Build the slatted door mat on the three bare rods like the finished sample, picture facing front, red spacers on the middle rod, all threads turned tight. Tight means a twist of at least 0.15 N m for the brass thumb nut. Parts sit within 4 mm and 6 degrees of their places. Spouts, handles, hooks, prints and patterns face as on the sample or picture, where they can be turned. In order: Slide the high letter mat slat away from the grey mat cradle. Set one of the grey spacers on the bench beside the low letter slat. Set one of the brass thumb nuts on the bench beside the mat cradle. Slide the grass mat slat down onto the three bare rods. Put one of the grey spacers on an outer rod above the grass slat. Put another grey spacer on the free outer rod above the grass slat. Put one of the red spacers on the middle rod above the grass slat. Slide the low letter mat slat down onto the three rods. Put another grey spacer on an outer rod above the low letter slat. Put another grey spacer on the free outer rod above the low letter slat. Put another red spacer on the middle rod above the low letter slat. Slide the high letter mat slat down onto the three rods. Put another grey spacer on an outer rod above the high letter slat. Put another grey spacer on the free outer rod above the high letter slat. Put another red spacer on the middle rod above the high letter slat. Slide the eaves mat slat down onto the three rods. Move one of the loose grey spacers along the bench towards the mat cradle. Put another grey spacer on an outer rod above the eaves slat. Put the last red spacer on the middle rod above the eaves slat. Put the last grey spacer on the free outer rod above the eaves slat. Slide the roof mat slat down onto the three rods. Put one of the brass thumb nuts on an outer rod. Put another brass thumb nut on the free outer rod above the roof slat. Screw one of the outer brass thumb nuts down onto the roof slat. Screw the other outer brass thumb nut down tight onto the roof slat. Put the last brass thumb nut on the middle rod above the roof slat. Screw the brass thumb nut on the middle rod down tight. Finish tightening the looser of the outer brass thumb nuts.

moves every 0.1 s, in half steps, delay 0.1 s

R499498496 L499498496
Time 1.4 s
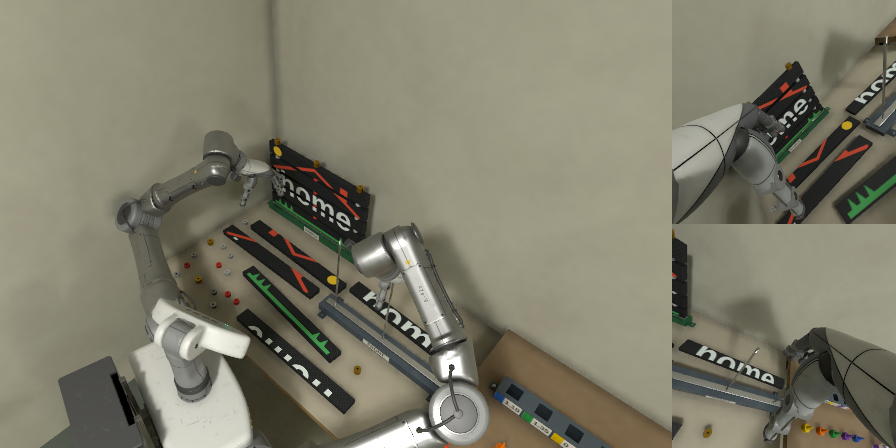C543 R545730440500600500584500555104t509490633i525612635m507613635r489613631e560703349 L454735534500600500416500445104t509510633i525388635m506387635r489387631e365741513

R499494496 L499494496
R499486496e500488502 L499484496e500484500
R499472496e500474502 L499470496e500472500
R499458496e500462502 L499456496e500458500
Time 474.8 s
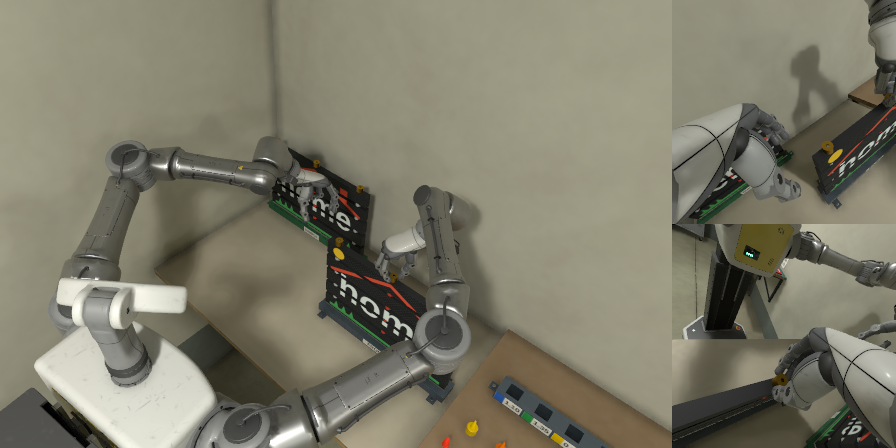C543 R547735458500600500400500495014t516536634i525566635m507566635r489544568e554692379 L498723504515597479418500442068t512491634i526407636m507407636r489456571e379682496

R496498499500524500500t501517495i499493498r500500497
R496498499500552498500t502521493i499492498m499492497r500501497
R498498498500584498500t502522492i499491497m499492496r500501497e527486420
R498498498502604500500t502521493i499492498m500493497r500501497
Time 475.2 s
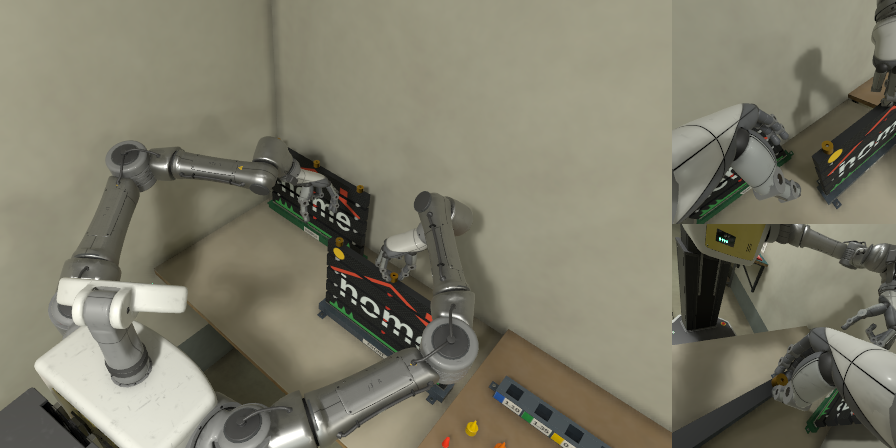C543 R547735458501600499405501531013t516536634i526565635m506564634r489544564e558691369 L498723504515597479418500443068t512491634i526407636m507407636r489456571e379682496

R498496498502612502500t501519494i498493498m500494498r500501497e520466399
R496496499502610502500t501518494i498494498m500495498
R496498499502604500500t501517495r500501498e498452429
R496498499502600500500t501514495i499495498m500496498r500501499e490446449
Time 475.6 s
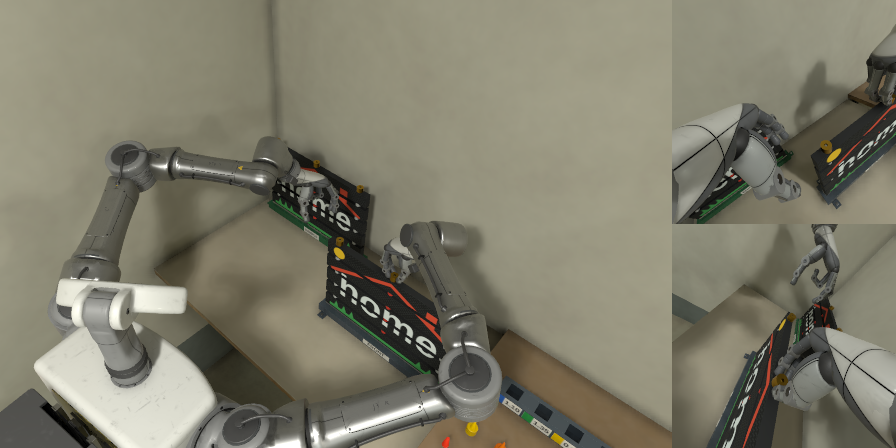C543 R547735458500600499454501589014t516536634i525566635m507565635r489545561e560682350 L498723503515597479418500442068t512491634i526407636m507407636r489456571e379682496

R496498499502598500500t501514495
R496498499502596500500t501514495r500501500
R496498499502600498500t501516495i499494498m500494498
R496498501502608498500t501520493i499492497m500492497
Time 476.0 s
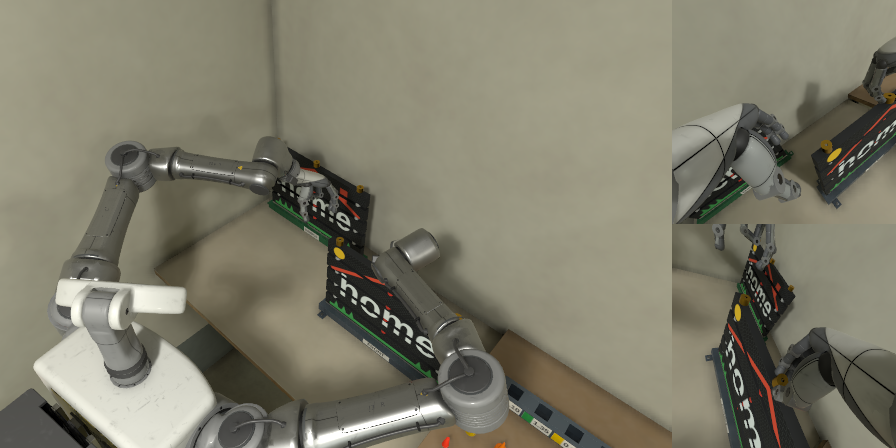C543 R547735458499600499523502597014t516536634i525566635m507566635r489547560e558675346 L498722503515597479418500442068t512491634i526407636m507407636r489456571e379682496

R498496500502612498500t501521492i499490497m499491496e484482563
R498496500502614498500t501520493
R498496500499616496500t501520493
R500496500497614497500t501520493e459476608
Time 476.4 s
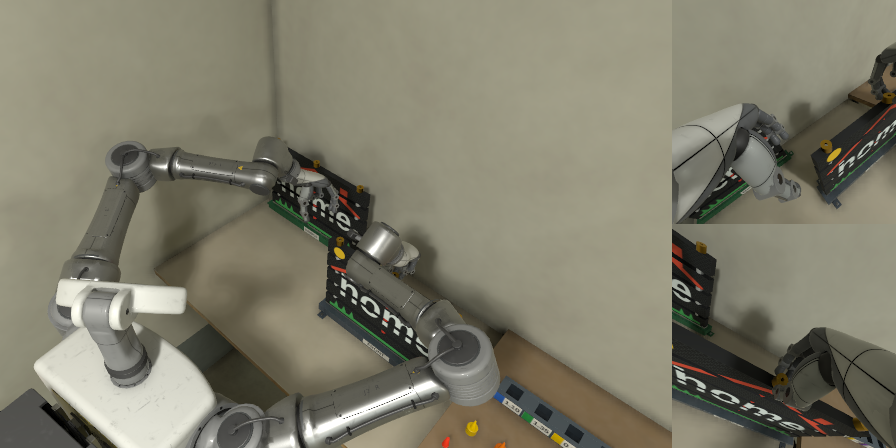C543 R547735458499600501586501550013t516537634i526566635m506565634r489547560e555671359 L497722504515597479418500442068t512491634i526407636m507407636r489456571e379682496

R500496500498614498500t501520493i498491497m500492497e445466611
R500496498497614497500t501517494i498492497m500494497
R499496496497592497500t500507498i499497499m500498499
R499496496498562498500t500499500i501500500m500501500
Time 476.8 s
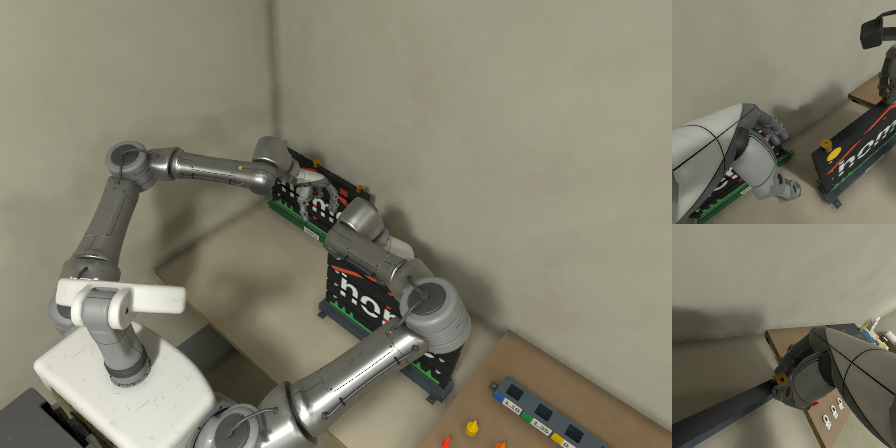C543 R547735458499600501597501477014t516536634i526566635m506565634r489547560e545667378 L497723504515597479418500442068t512491634i526407636m507407636r489456571e379682496

R501496496498532498500i500501500
Ri500501500m500501500
Rt500500499i500502500m500501500
Rt500499499i500503500m500503500
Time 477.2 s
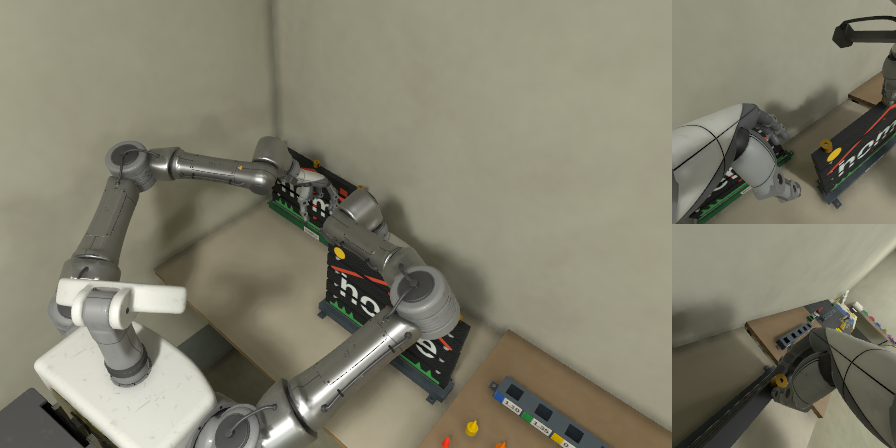C543 R547735458500600500593500464019t516533634i526568635m506567634r489547560e543667382 L497722504515597479418500442068t512491634i526407636m507407636r489456571e379682496

R499498496500500500500t500498499i500503500m500504500
Rm500503500
R500498498500494500500t500499500
R500498498500480500500t500499500m500501500r500499503e505498493
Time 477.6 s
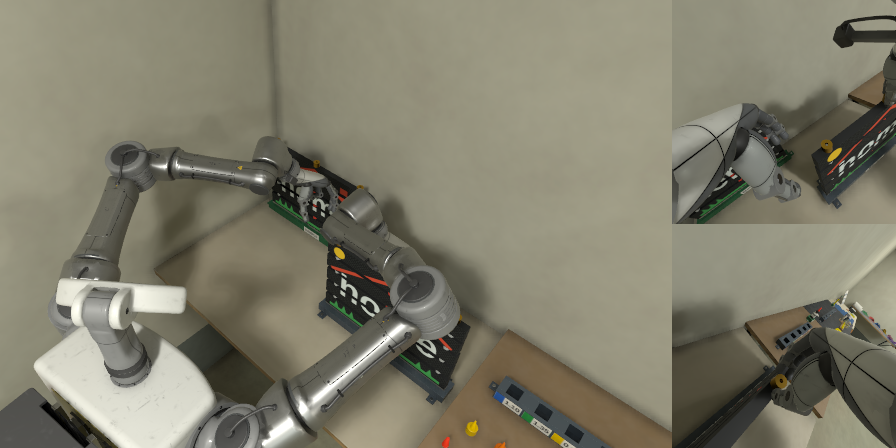C543 R547735458500600500594500465023t515531633i526571635m506570634r489547560e543667381 L497723504515597479418500442068t512491634i526407636m507407636r489456571e379682496

R500498498500458500500t500498501i500501501r500497506
R500498498502426500500m501502501r500497507
R499498496502404502500r500498507
R499498496500392502500e543516410
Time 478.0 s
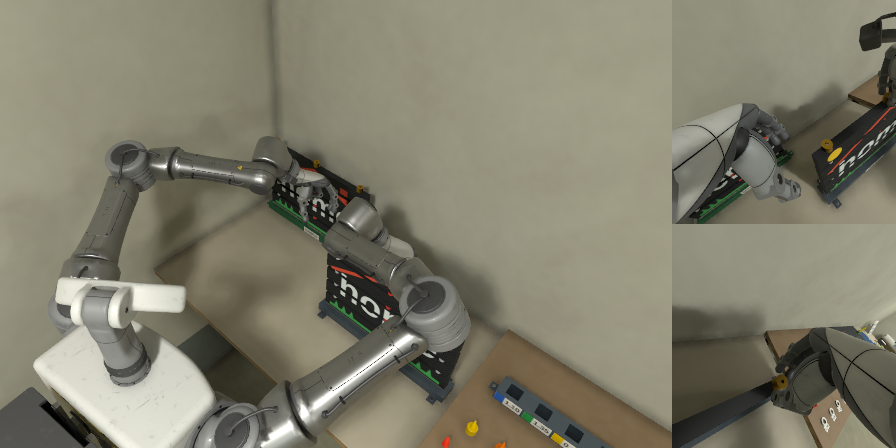C543 R547735458500600500599500512026t515529634i526572636m507572635r489543568e549667370 L497723504515597479418500442068t512491634i526407636m507407636r489456571e379682496

R499498496500390500500r500500503
R498498498502390500500
R498500498502392502500r500500501e528528418
R498498498502392502500
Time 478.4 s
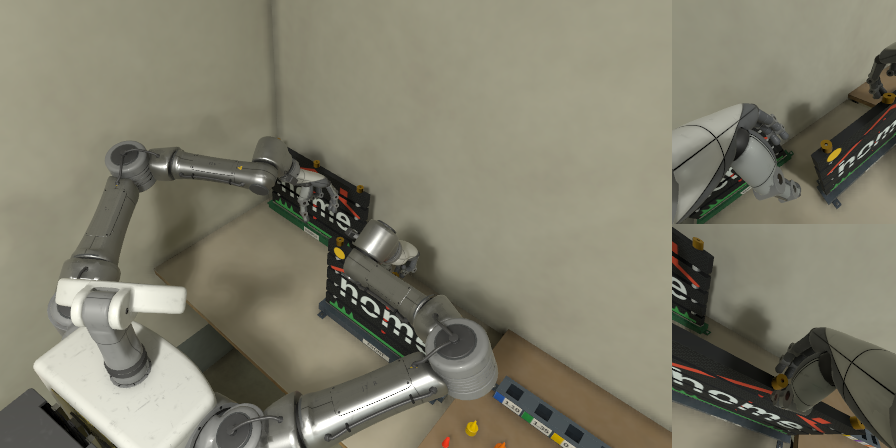C543 R547735458501600499554501584027t515529634i526572636m507572635r489543571e556672352 L497723504515597479418500442068t512491634i526407636m507407636r489456571e379682496

R500496498502392502500
R500496498502398502500
R500496500501404504500
R498498502500404502500e513542522
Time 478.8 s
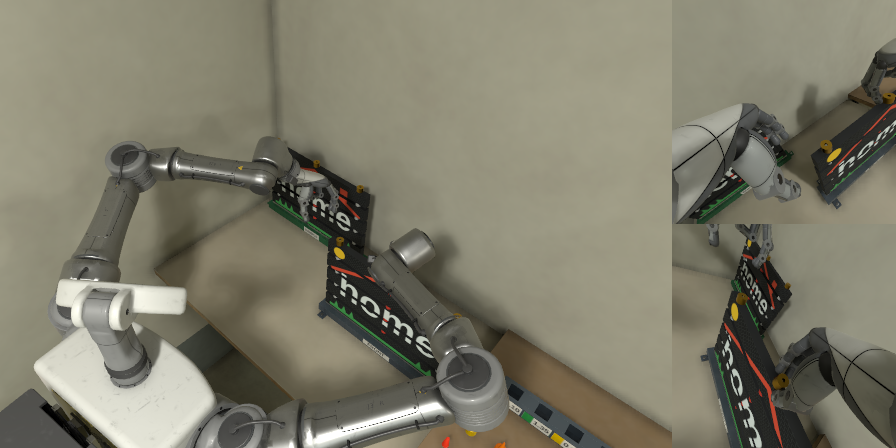C543 R547735458501600499493501600027t515529634i526572636m507572635r489543571e558675345 L498722503515597479418500442068t512491634i526407636m507407636r489456571e379682496

R496498501500402502500
R496498499500398502500
R496496499501394504500t500501500i500497500m500499500
R494498499499412504500t501505500i500494500m500495500
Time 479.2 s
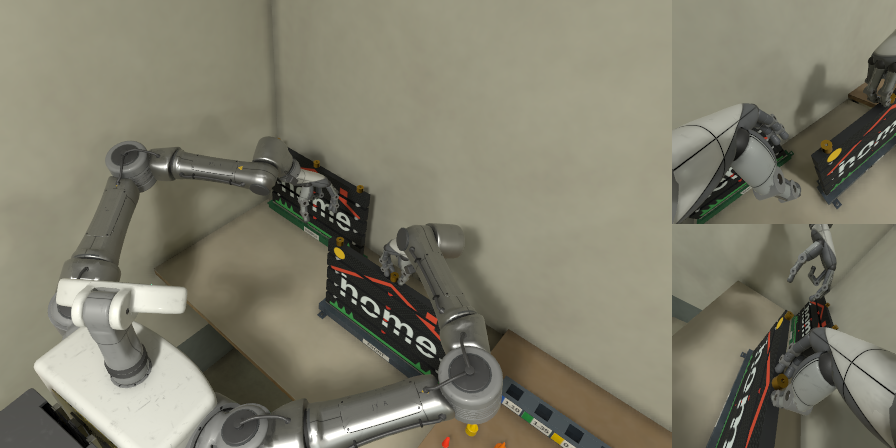C543 R547735458501600501428501569026t515529634i526571636m507572635r489543571e560685355 L498723504515597479418500442068t512491634i526407636m507407636r489456571e379682496

R494498499498440502500i500494500
R495498497498470500500t501505500m500495500e491508541
Rt500501499i499498499m500499499
R495496497t501509497i499495498m500496498r500500499
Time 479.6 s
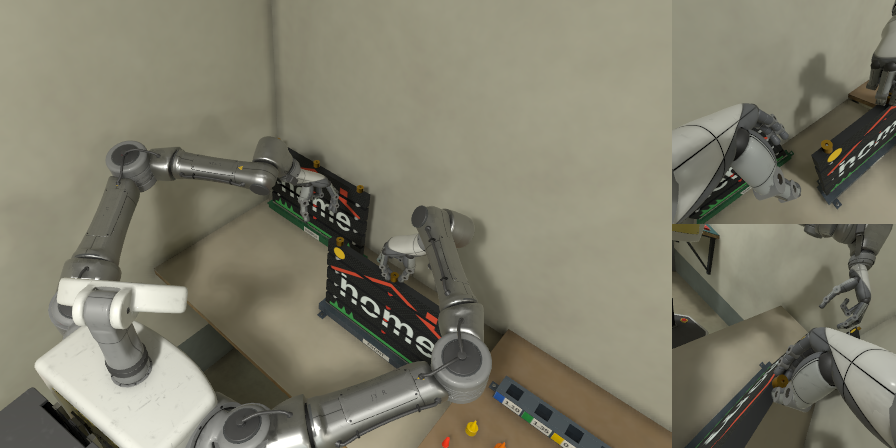C543 R547735458500600500412500547017t516533634i526565636m507567635r489543571e559688363 L498723504515597479418500442068t512491634i526407636m507407636r489456571e379682496

Rt501517495i498491497m499493497r500500497
Rt502525491i498488496m499489495
Rt503528489i498487495m499488494r500500497
Rt502527490m500488495r500500497
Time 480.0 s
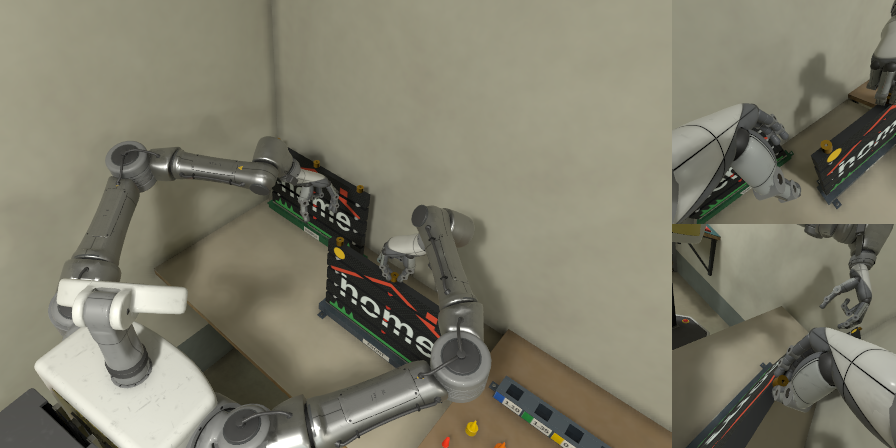C543 R547735458500600500412500547012t516536633i525562635m506565634r489543568e559688363 L498723504515597479418500442068t512491634i526407636m507407636r489456571e379682496

R496498499500508500500t502525491i498488496r500500497
R496498501500524500500t502523491i498489496m500490496r500500497
R496498501500554500500t501520493i498491497m499491497r500501497
R498498498500586500500t501517494i498493497m499493497r500501497e506466435
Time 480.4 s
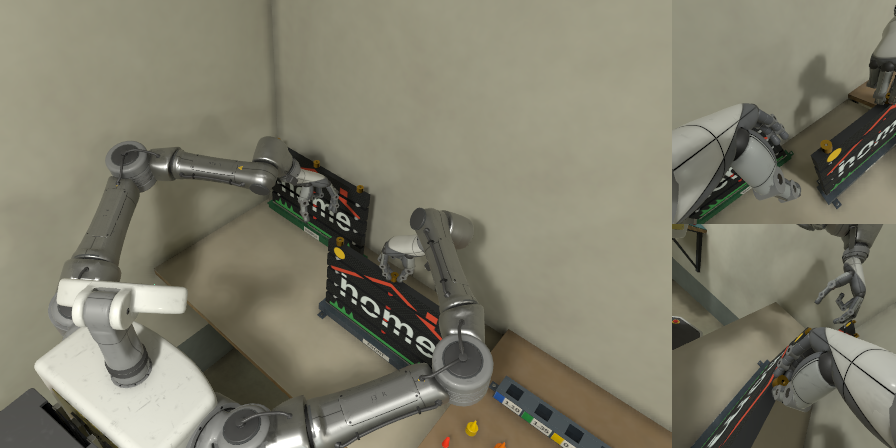C543 R547735458500600499422501563012t516535634i526562635m507565635r489544564e560687358 L498723504515597479418500442068t512491634i526407636m507407636r489456571e379682496

R498498498502602500500t501514495i498494498m500494498r500501497
R498498498502600500500t500512496i499495498m500495498r500501498e490444447
R498498498502594500500t500511497
R498498498502594500500t500513496i499494498r500502499
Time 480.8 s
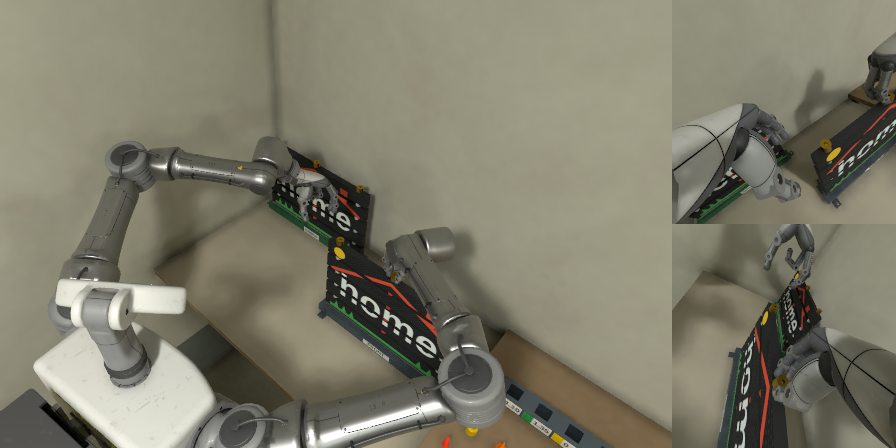C543 R547735458500600499490501599013t516535634i526563635m507566635r489545561e559676346 L497723504515597479418500442068t512491634i526407636m507407636r489456571e379683496

R498498498502594500500t500514496i498493498m500493497
R499498496502600498500t500514496
R500498498500606498500t500514496e487482550
R500498498500610500500t500513496
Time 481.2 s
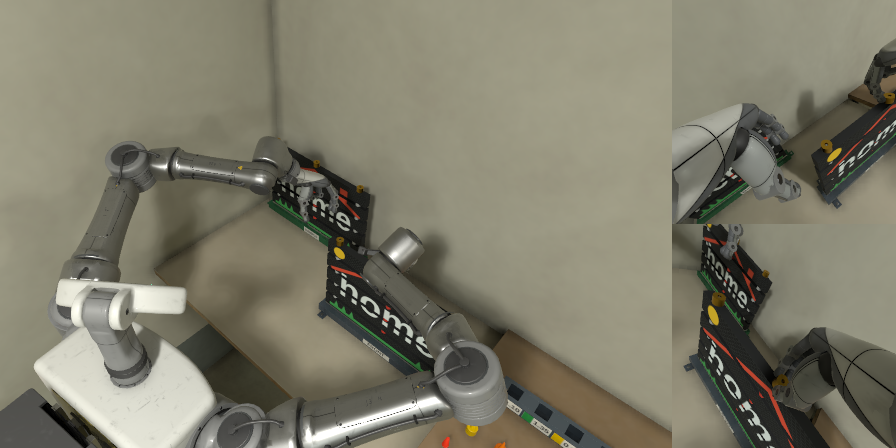C543 R547735458499600499551501586013t516536634i526563635m507566635r489547560e557672349 L497722504515597479418500442068t512491634i526407636m507407636r489456571e379682496

R500498498502614500500t500512496
R501498496500614498500t500512497m499493498e463474599
R501498496498610498500t500510497i499494498m499494498
R499498496498588498500t500505499i500498500m500498500
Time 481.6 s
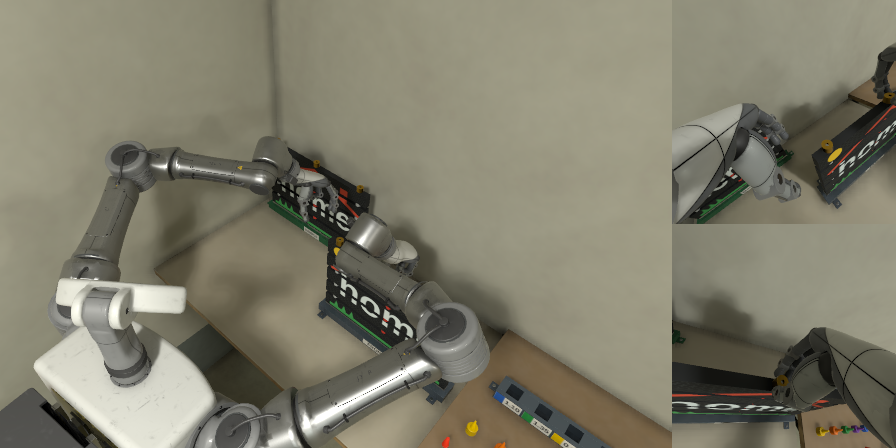C543 R547735458499600500597501523013t516534634i525562635m506565635r489547560e550667367 L497723504515597479418500442068t512491634i526407636m507407636r489456571e379682496

R499498496500560498500t500501500i500501500m501501500
R501498494500530498500i500502500m501501500
Rt500500499m500501500
R499498496498502500500t500500499i500501500m500502500
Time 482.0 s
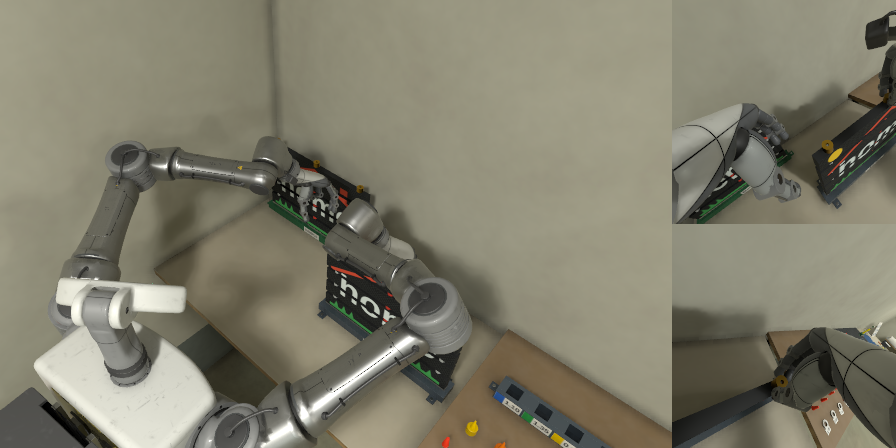C543 R547735458500600500600500495017t516533634i526565635m507567635r489547560e547666374 L497723504515597479418500443068t512491634i526407636m507407636r489456571e379682496

Rt500499499i500502500m500503500
Rt499496500i500507500m500505500r500499502
Ri499509500r500499505
R498498498502498500500r500499506
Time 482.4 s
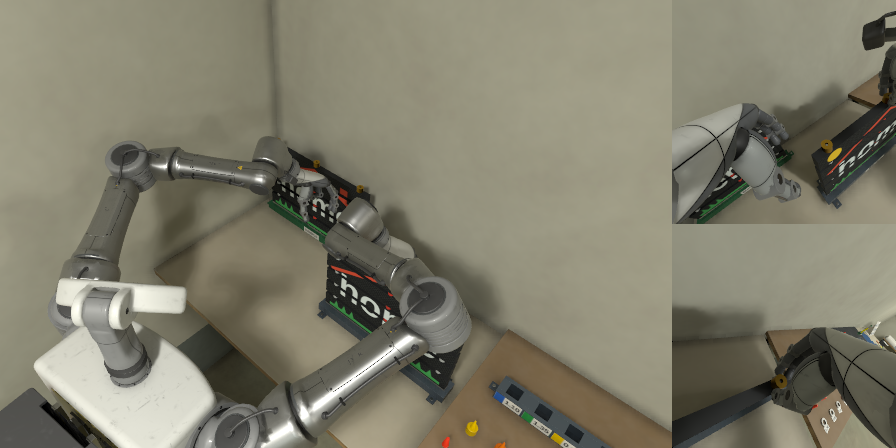C543 R547735458500600500600500494026t515530634i526571635m507572635r489546563e547666374 L497723504515597479418500442068t512491634i526407636m507407636r489456571e379682496

R498498498502484500500t500499500i500502500r500499506
R500498498500466500500i501499500r500499505e511502477
R500498498500434500500r500498504
R500498498500404500500i500499500r500499503
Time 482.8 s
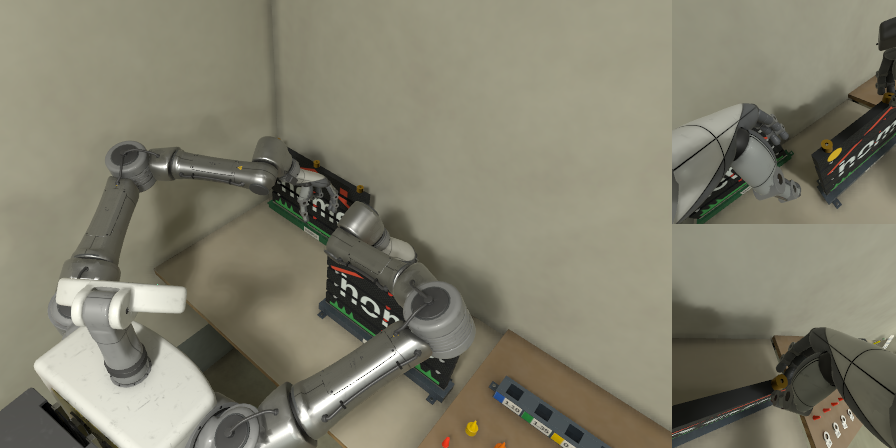C543 R547735458500600500598500520028t515529634i526573635m507572635r489544570e549666368 L497723504515597479418500442068t512491634i526407636m507407636r489456571e379682496

R499500496500388500500e540526407
R499500496500384502500
R497498497502382502500
R500498498502384502500e519520438
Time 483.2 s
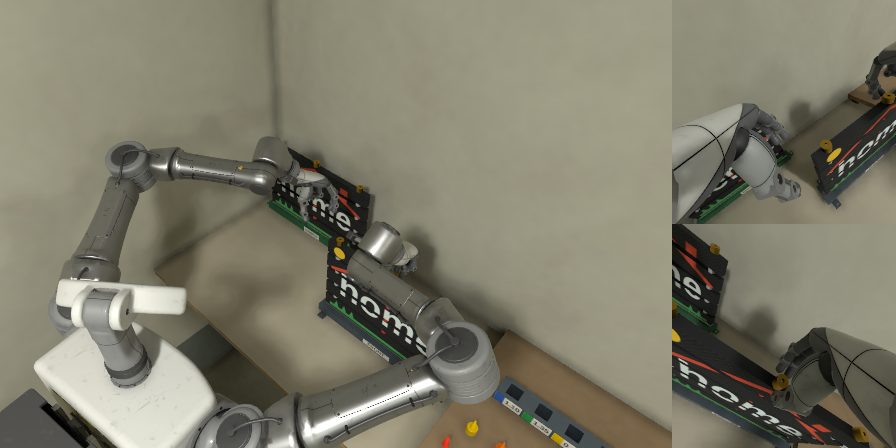C543 R547735458501600498543501590027t515529634i526572635m507572635r489544571e556672350 L498722503515597479418500442068t512491634i526407636m507407636r489456571e379683496

R500498498502392502500
R498496500503400503500
R498496500503404503500e517550511
R498496500502402502500e522576534
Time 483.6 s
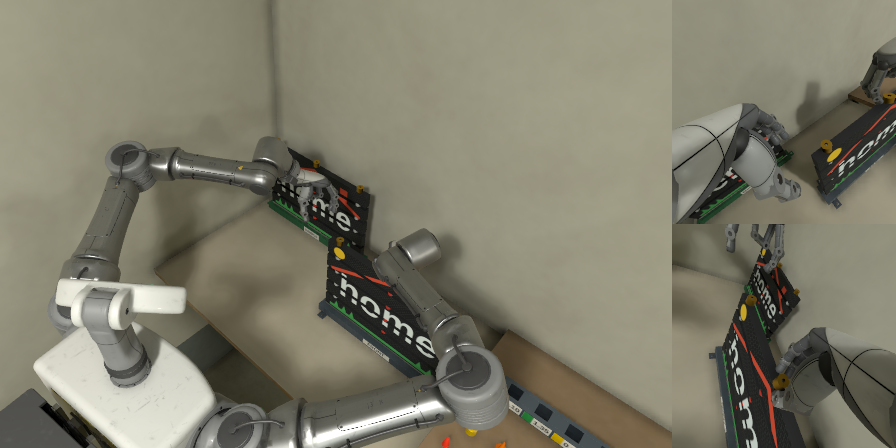C543 R547735458501600499481501598027t515529634i526572635m507572635r489544571e559676346 L497722504515597479418500442068t512491634i526407636m507407636r489456571e379682496

R498500498500400502500
R496498499498392502500
R494496499498392502500t500501500i500498500m500498500
R492498500498416502500t501504500i500495500m500495500
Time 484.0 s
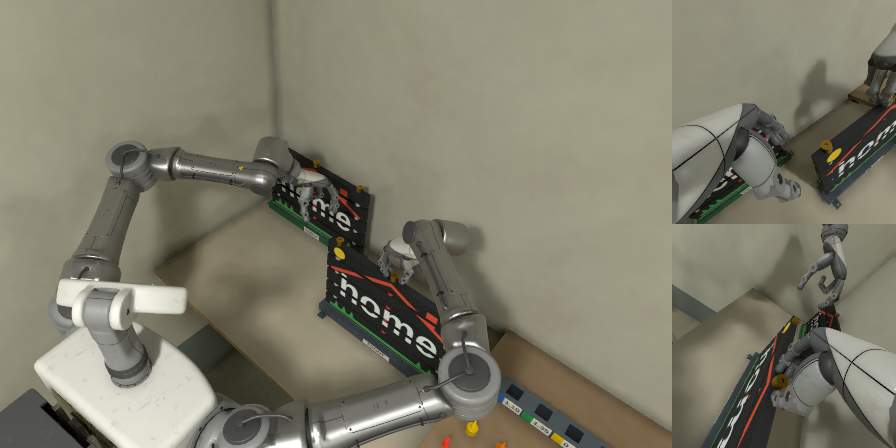C543 R547735458501600500419501559027t515529634i526572635m507572635r489544571e560689359 L498723504515597479418500442068t512491634i526407636m507407636r489456571e379682496

R494498499498444502500i500495500m500495500
R495498497498474500500t501504500i500495500m500495500
R497498497498492500500i500498499m499498499
Rt501513496i499494498m499494497r500500498
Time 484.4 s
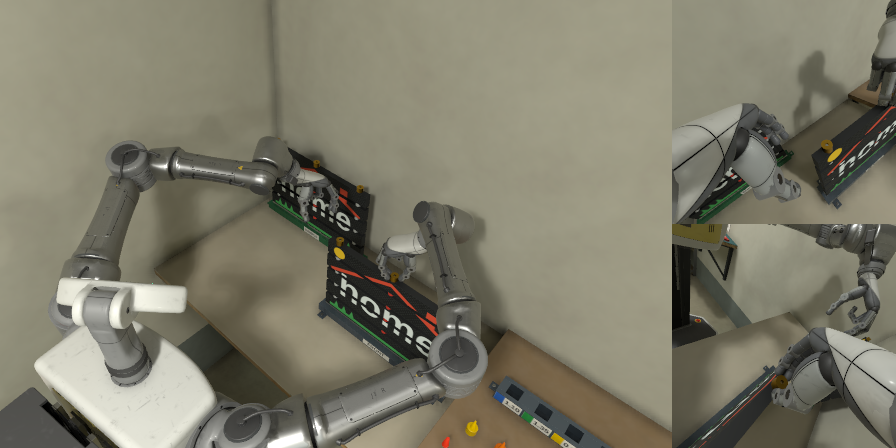C543 R547735458500600500407500537017t516533634i526566635m507566635r489544571e559691366 L498722503515597479418500442068t512491634i526407636m507407636r489456571e379682496

Rt502525491i498489496m499489495r500500497
R496498499500500500500t502522492i498491497m500491496r500500497
Rt502523492i498488496m500490496r500500497
R496496499500510500500t502525491i498487496r500500497e499496496
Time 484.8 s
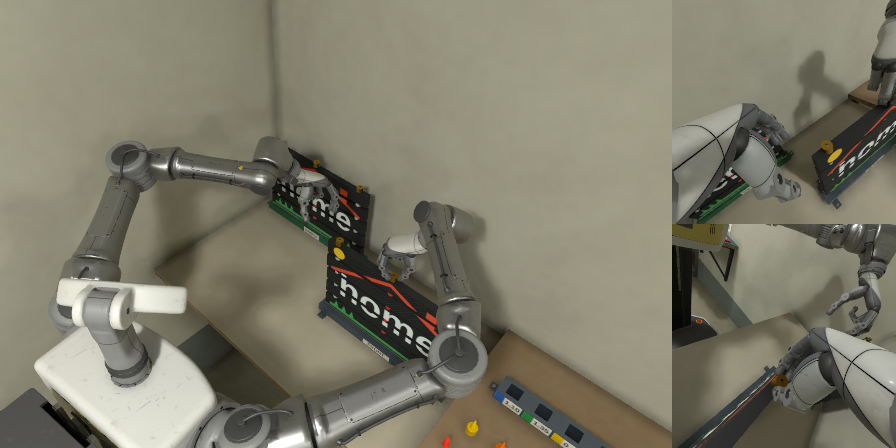C543 R547735458500600500407500537013t516535633i525565635m507564634r489544568e559691367 L498723504515597479418500442068t512491634i526407636m507407636r489456571e379682496

R496496499500526500500t502527489i498486495m499489495r500500497e503488485
R498498498500554500500t502527489i498487495r500501497
R498498498500584498500t502524491i498489496m499491496r500501497
R498498498502602498500t502524491r500501497e507462423
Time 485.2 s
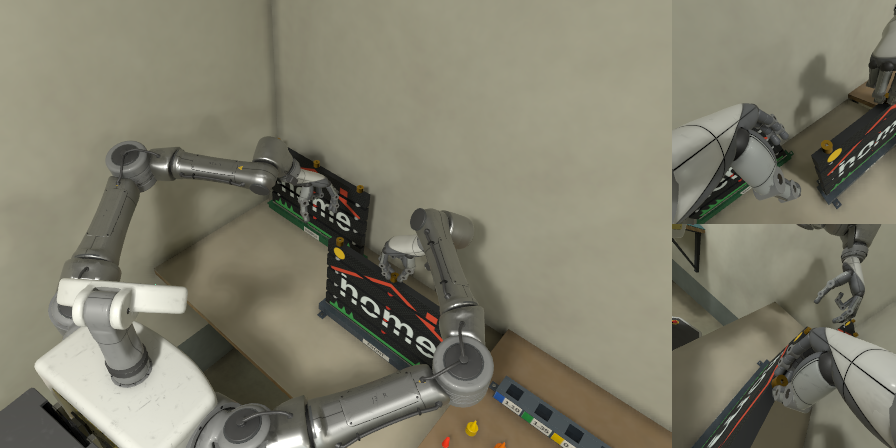C543 R547735458500600499427501568012t516535633i525564635m506563634r489545564e560687357 L498723504515597479418500442068t512491634i526407636m507407636r489456571e379682496

R497498497502604500500t501522492i498490496m500492496r500501497
R498498498502602500500t501519494i498491497m501494498
R498498498502600500500t500517494r500501498
R496498499502600500500t500516495i499491497r500501499
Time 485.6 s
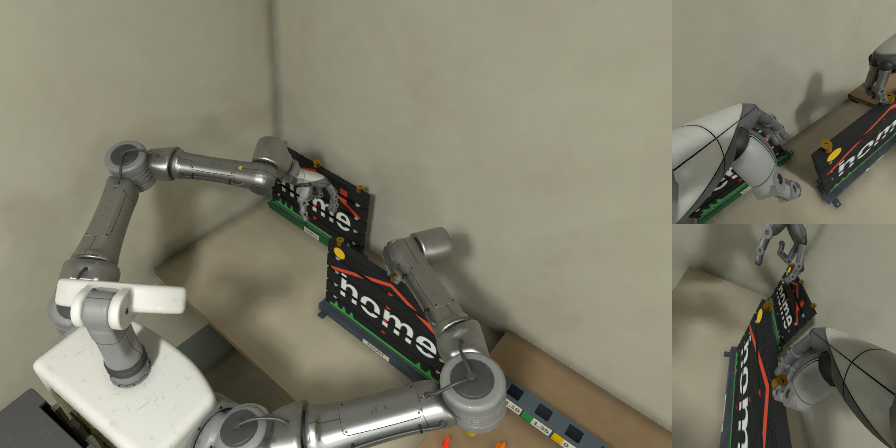C543 R547735458500600499491501600013t516535633i525565635m507564635r489546561e560679346 L497722504515597479418500442068t512491634i526407636m507407636r489456571e379682496

R496498499502604500500t500515495e492482518
R498498498502610498500t500515495i499492497m499494497
R498498500502612498500t500515495
R498498500500614498500t500515495e477482587
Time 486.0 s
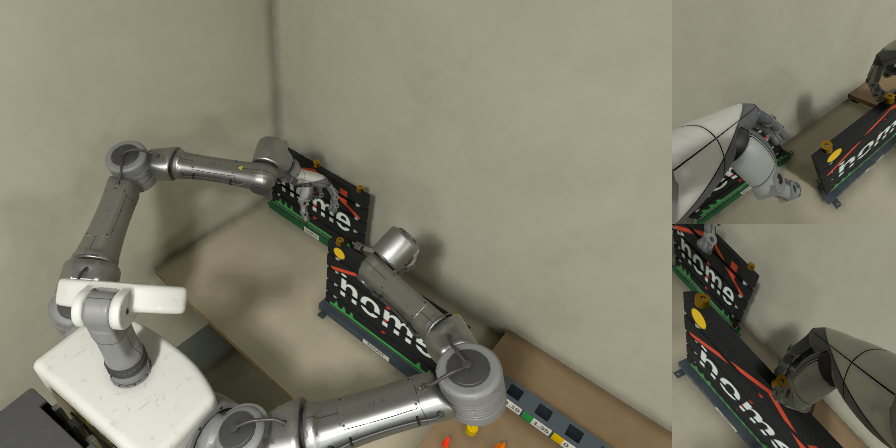C543 R547735458499600500571501571013t516535633i526565635m506564634r489546560e558676352 L497723504515597479418500442068t512491634i526407636m507407636r489456571e379682496

R498498498500612498500t500517494i498491497m500493497
R498496498499606496500t500513496i498493498m500495498e463478599
R500496498497580497500t500504499i500498499m500498499
R499496496498552498500t500499500i501500500m500501500
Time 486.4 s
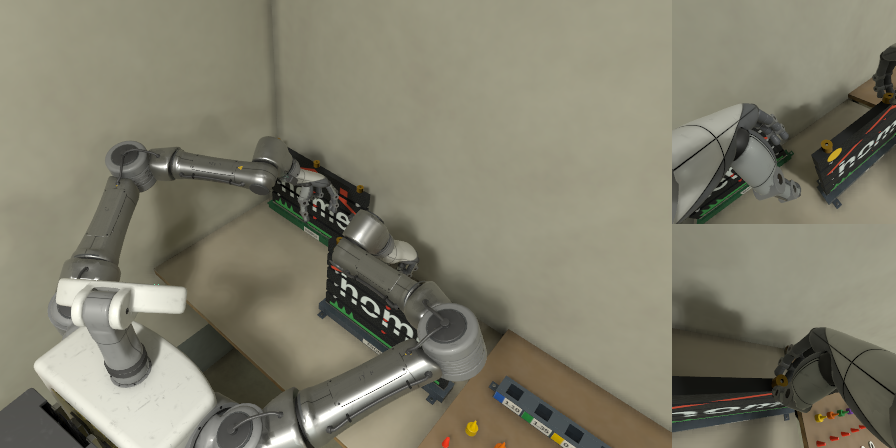C543 R547735458499600501598501517014t516535634i526565635m506564634r489546560e552671368 L497723504515597479418500442068t512491634i526407636m507407636r489456571e379682496

R499498496498526498500i500501500
Rt500500499m500501500
Rt500499500i499501500m500501500
Rt500497500i500504500m500503500
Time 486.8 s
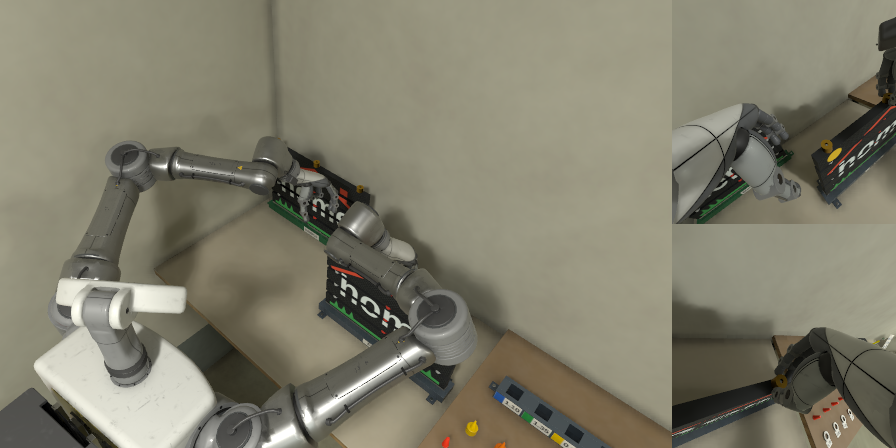C543 R547735458500600500600500506017t516533633i526567635m506566634r489546560e550671372 L497722504515597479418500442068t512491634i526407636m507407636r489456571e379682496

Rm500503500
R498498498500496500500m500504500r500499502
R498498498500484500500i500502500r500498505
R500498498500466500500m500503500r500497507
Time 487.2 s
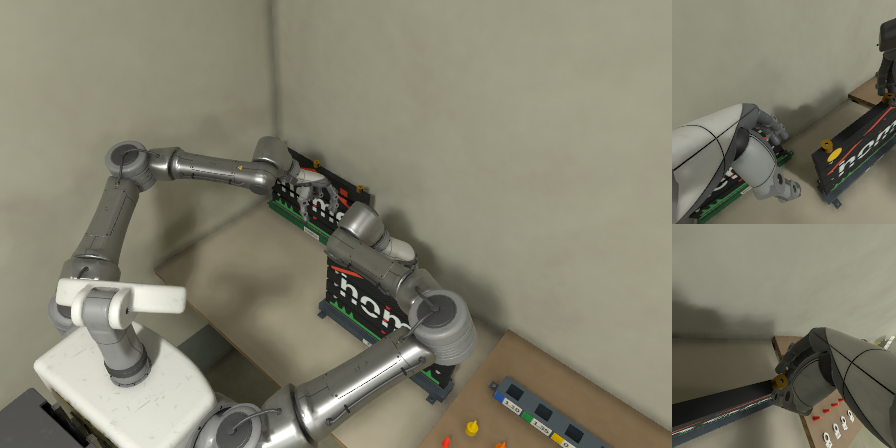C543 R547735458500600499599500511024t515530634i526571635m506570634r489545562e551671371 L497723504515597479418500442068t512491634i526407636m507407636r489456571e379682496

R499498496500434500500t500499501m500502501r500498507
R499498496502406502500r500499506e531518421
R499498496502392502500i500501500
R499498496502388502500
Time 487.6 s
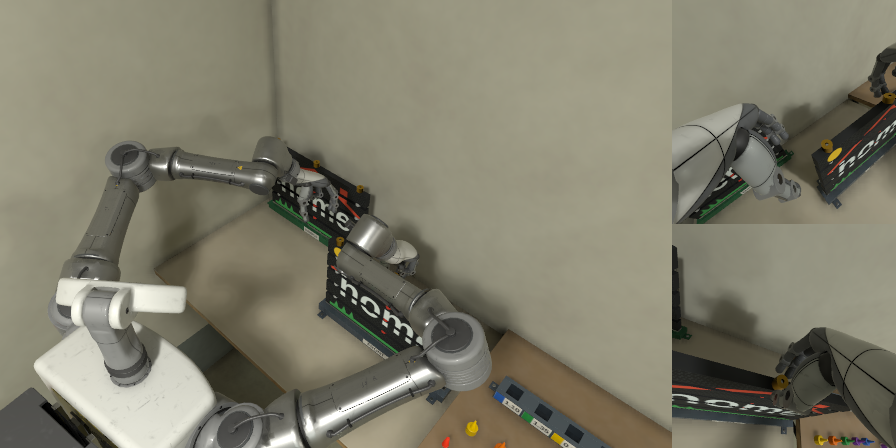C543 R547735458500600499576501565026t515529634i526572635m506572635r489543570e556674356 L497723504515597479418500442068t512491634i526407636m507407636r489456571e379682496

R498498498500386502500e519520432
R500496500502388502500
R498496500502394502500
R498496498502400502500
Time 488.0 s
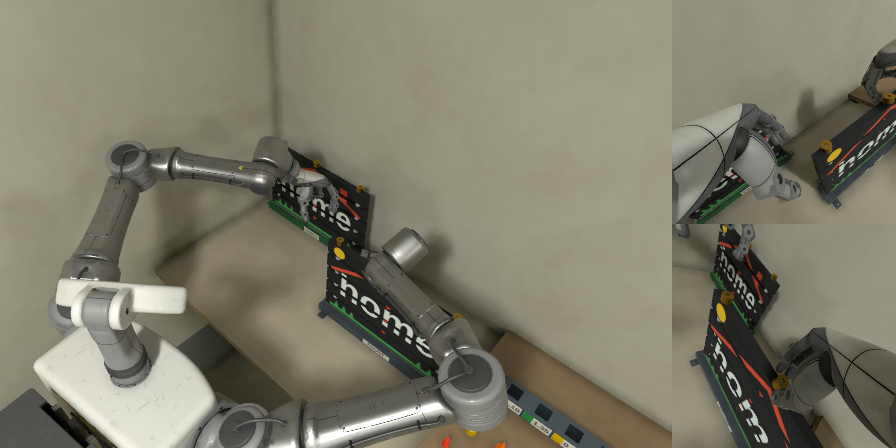C543 R547735458501600499507501600027t515529634i526572635m506572635r489543571e559677345 L498723504515597479418500442068t512491634i526407636m507407636r489456571e379682496

R498496500502400502500e514554526
R498496500500396502500r500500501e516576550
R498500498498392502500
R494498499498388502500t500501500i500501500
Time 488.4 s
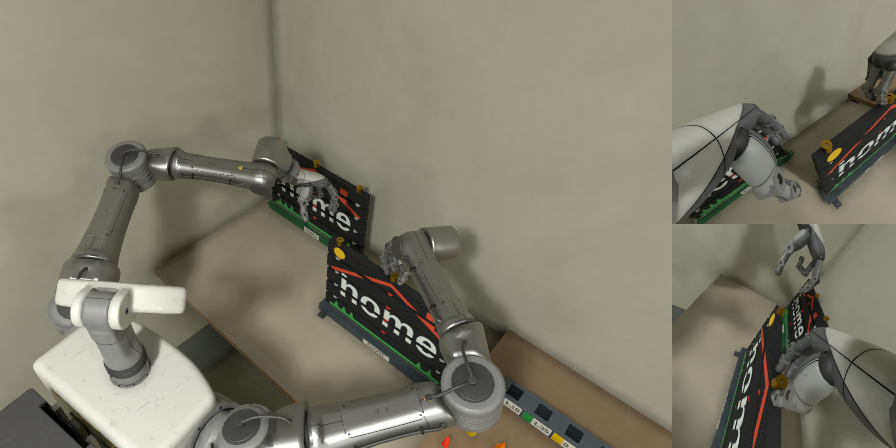C543 R547735458501600500438501578027t515529635i526572635m506572635r489543571e562689353 L498723504515597479418500442068t512491634i526407636m507407636r489456571e379682496

R491498498500404502500t501505500i500497500m500496500
R491496498500432502500t501506500i500496500m500495500
R495496497498462502500t501506500m500495500
Rt500501500i500496501m500496500
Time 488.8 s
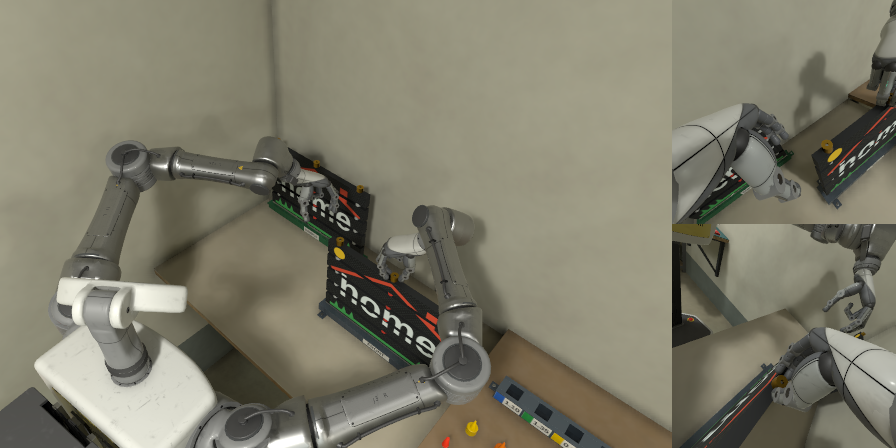C543 R547735458500600501407500538019t516533635i526569635m506567635r489543572e560694366 L498723504515597479418500442068t512491634i526407636m507407636r489456571e379682496

Rt500500499i500496500
Rt501506498i499499499m500498499
Rt501514496i499498498m500496497r500500497
Rt501512497i499499499m500496498
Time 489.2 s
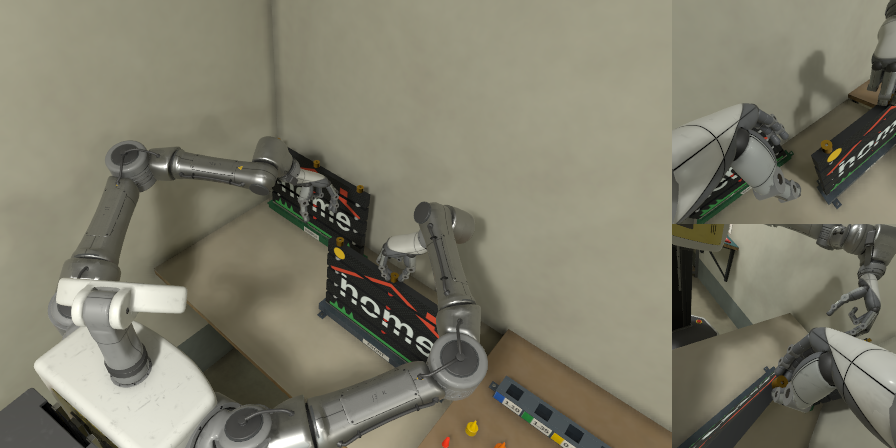C543 R547735458500600500407500536015t516534634i525566634m506566635r489543571e559694367 L498723504515597479418500442068t512491634i526407636m507407636r489456571e379682496

Rt501515496i500497499m500495498r500500497
Rt502518494i499495498m500492497r500500497
Rt502520493i499493498m500491496r500500497
Rt502522492i499492498m500490496r500500497
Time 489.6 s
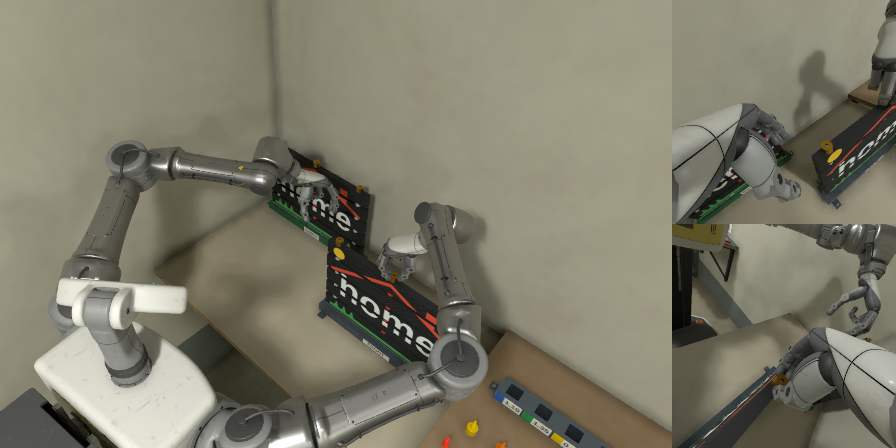C543 R547735458500600500407500536013t516536634i525565634m507565635r489543566e559694367 L498723504515597479418500442068t512491634i526407636m507407636r489456571e379682496

Rt502524491m499489495r500501497
Rt502525490i498491497r500501497
Rt502524491i498492497r500501497
R494496499500502500500t502521492i499493497m500491496r500501497
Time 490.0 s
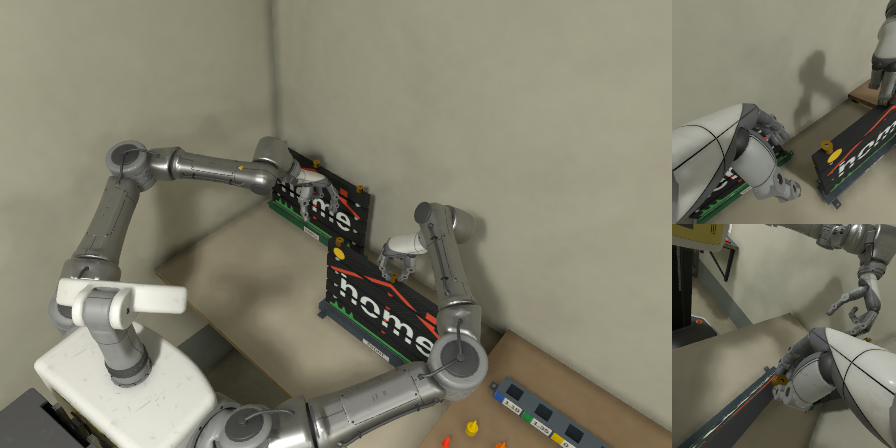C543 R547735458500600500407500536012t516537634i525565634m506565634r489544563e559694367 L498723504515597479418500442068t512491634i526407636m507407636r489456571e379682496

R494496499500516500500t501520493i499494498m500492497e501492494
R494498501500534500500t501519493r500501498
R496498499500566498500t501519494m500493497r500502499
R496498499500594498500t501518494i499495498e511470424
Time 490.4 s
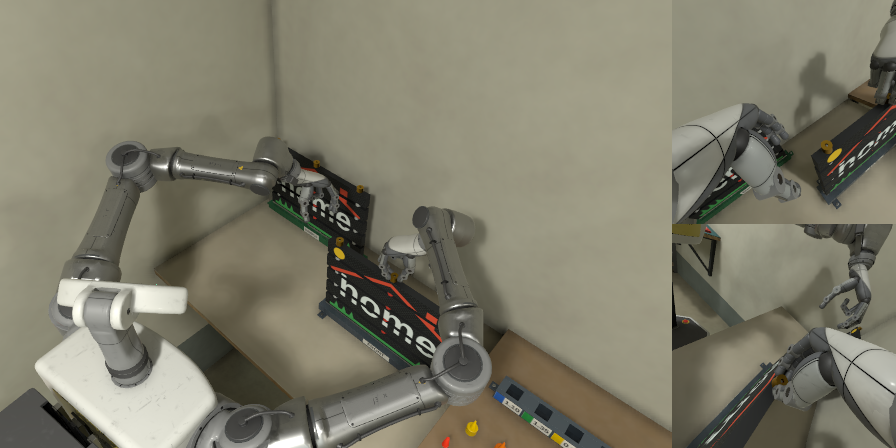C543 R547735458500600499419501559012t516536634i525565634m506564635r489546560e561692360 L498723504515597479418500442068t512491634i526407636m507407636r489456571e379682496

R496498499502608500500t501518494
R496498499502608500500t501517494m500494497
R496498499502606500500t501517495
R496498499502602500500t501518494i499494498m500492497
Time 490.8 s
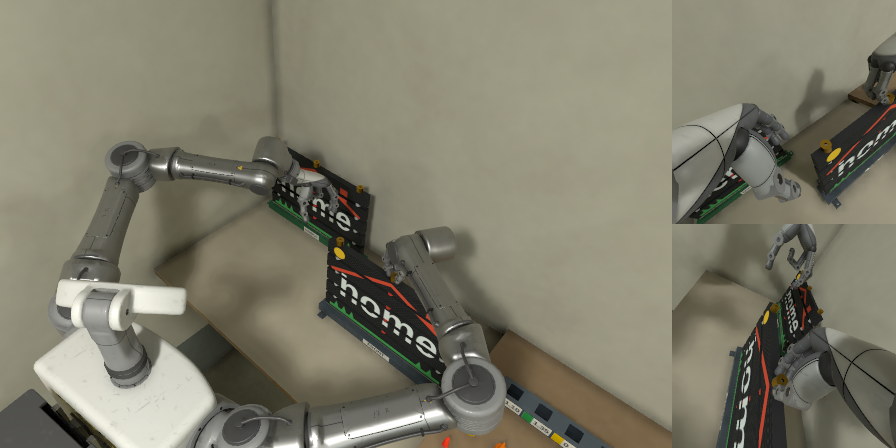C543 R547735458500600498482502598013t516537634i525565634m506565635r489547560e561684346 L497722503515597479418500442068t512491634i526407636m507407636r489456571e379682496

R496498499502604500500t501519494i499493498
R496498501502610500500t501518494
R496498501502612500500t500518494e488484556
R498498500502612498500t500516494i498494498
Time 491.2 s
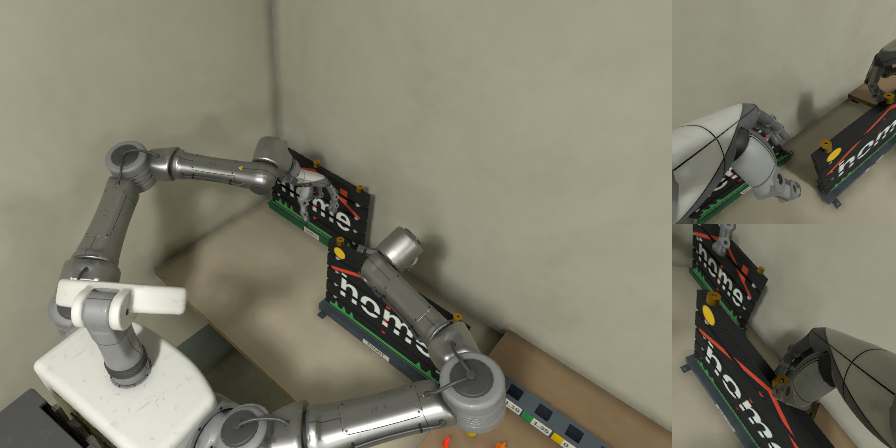C543 R547735458499600500563501577012t516537634i526566634m507566635r489547560e560680350 L498722504515597479418500442068t512491634i526407636m507407636r489456571e379682496

R498498498500612498500t500515495m500492497
R500498498500612498500t500513495i499495498m500493497e468482602
R499496496500592498500t500506498i500497499m500497499
R499496496499564496500t500501500i501500500m500501500
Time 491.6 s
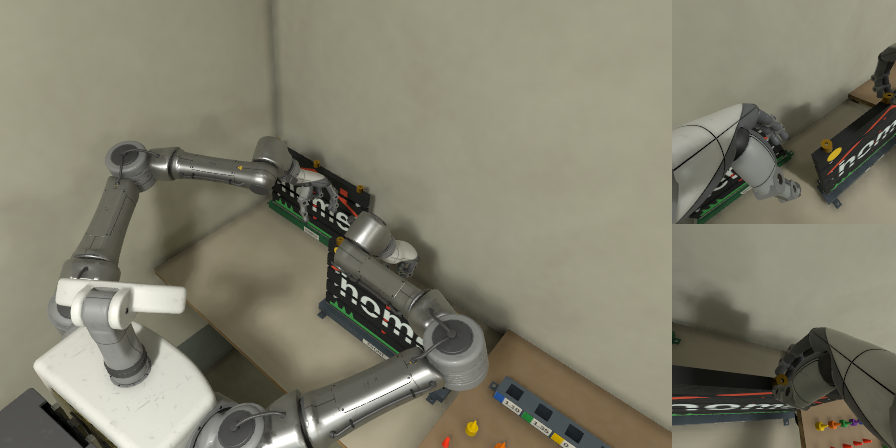C543 R547735458499600501598501518014t516536634i526565634m507565635r489547560e554677367 L497723504515597479418500442068t512491634i526407636m507407636r489456571e379682496

R499496496500536498500t500501500i500501500
Rt500501500i500502500m500501500
Rt500500499m500501500
Rt500499499i500502500m500502500
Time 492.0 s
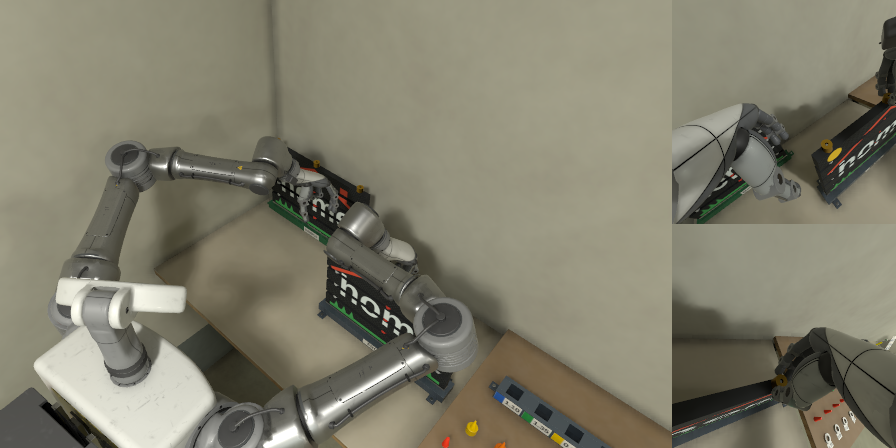C543 R547735458500600501600500508017t516534634i526568634m507567635r489547560e553676371 L497723504515597479418500442068t512491634i526407636m507407636r489456571e379682496

Rt499495499i500505500m500505500r500499502
Rt499494500i500506501r500498505
R498498498500496500500t499496500i500504501r500499506
R498500498500482500500i500501501r500499506
